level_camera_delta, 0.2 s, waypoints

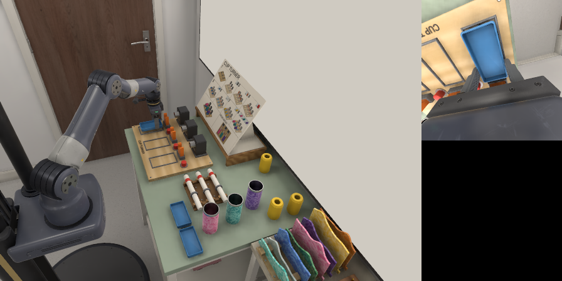R -244 927 1218, 1 100 0, -37 1 93, 57. Base. Camera 977, 3 65 76, 100 -5 0

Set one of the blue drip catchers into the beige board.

R499503499500500500490 B500500500
